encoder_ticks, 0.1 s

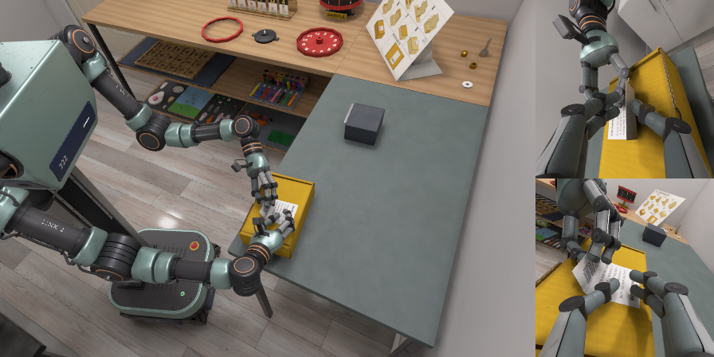R joints 34 4 56 70 -78 -17, 651 -64 916, 25 89 -38, 93 -11 36, 13, tips 0 -16 146, 12 14 147, -12 15 147. L joints 22 -9 79 50 -77 -39, 606 -25 927, 30 -84 -45, -61 19 -77, 13, tips 0 16 146, 12 -14 146, -12 -14 146. Torso joints 732. Base. Camera 759 -533 1764, -15 57 -81, 99 10 -11
2436,2092,2690,2849,1165,1854,13,0,-16,146,12,14,147,-12,15,147,2302,1944,2946,2622,1176,1606,13,0,16,146,12,-14,146,-12,-14,146,732,0,0,2048

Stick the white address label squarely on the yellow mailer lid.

2441,2092,2653,2855,1176,1826,13,0,-16,146,12,14,146,-12,14,146,2310,1943,2937,2614,1170,1615,13,0,15,146,12,-14,146,-12,-14,146,732,0,0,2048
